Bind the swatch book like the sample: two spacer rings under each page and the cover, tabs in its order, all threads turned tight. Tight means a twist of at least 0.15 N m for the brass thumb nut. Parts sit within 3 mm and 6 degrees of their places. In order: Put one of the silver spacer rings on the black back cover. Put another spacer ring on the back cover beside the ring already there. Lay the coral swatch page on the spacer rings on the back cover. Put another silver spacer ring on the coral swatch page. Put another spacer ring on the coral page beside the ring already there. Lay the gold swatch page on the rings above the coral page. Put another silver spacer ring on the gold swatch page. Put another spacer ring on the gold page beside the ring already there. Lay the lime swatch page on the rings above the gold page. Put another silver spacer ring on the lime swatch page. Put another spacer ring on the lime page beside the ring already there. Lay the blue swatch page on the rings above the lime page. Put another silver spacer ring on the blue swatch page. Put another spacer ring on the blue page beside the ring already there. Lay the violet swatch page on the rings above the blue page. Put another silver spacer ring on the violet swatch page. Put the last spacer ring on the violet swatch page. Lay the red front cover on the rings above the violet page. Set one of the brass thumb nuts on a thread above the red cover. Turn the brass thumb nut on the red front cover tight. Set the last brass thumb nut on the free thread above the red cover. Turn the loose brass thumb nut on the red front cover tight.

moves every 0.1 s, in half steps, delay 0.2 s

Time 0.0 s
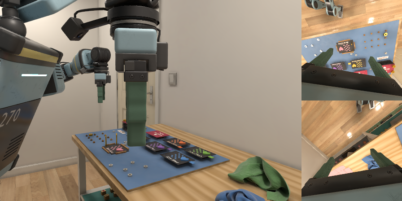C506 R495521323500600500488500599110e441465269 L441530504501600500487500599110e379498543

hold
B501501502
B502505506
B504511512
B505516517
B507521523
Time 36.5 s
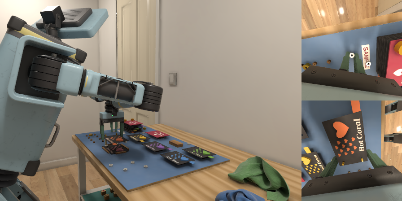C506 R453577507500600500415500447087e499520444 L444585576500600500599500515014e372511596

R500536500
R500536500
R500528500
R500516500500500500513
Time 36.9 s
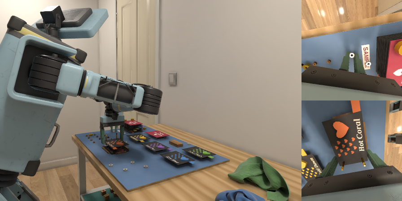C506 R453584507500600500416500447087e498523444 L444585576500600500599500515014e372511596

R500508500
hold
hold
hold
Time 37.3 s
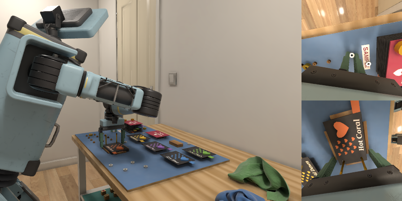C506 R453586507500600500415500447100e498525444 L444585576500600500599500515014e372511596

hold
R504490493 L502488492500496500500
R511478483 L506476479500492500500
R523474462e524478465 L513468455500490500500
R534478441e531478442 L519470431500488500500
R543484427e531482424 L522470415500486500500
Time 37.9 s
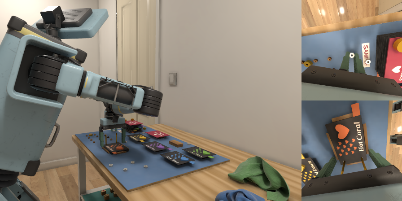C506 R455583504500600500416500446100e501522439 L444582573500600500598500519014e374511596

R544488424500500500460 L525472405500486500500
R544490424498500499460 L524474402500484500500e564496483
R545488422498500499460 L523474400498484499500e569494478
R545488422500500500460 L524474402498486499500
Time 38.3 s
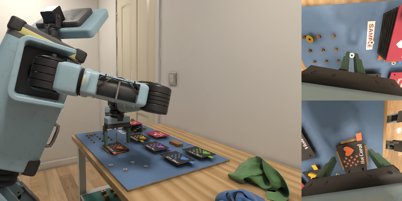C506 R464580488500600500415500447089e507518421 L449576554500600501596500529014e386510593

R544490424500502500461 L524474402500486500500
R544492424 L524474402500484500500
R544496424 L524474402500484500500
R540512433e488486416 L521478412498486499500e567492455
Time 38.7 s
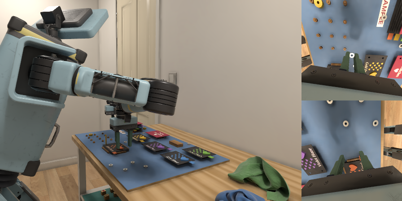C506 R474577471500600500415500447031e508515399 L454570532500600501592500540014e402510586

R532528444 L518482424498486499500
R521534466 L512494444500488500500
R510532485 L508504462500492500500
R502520496 L504508482
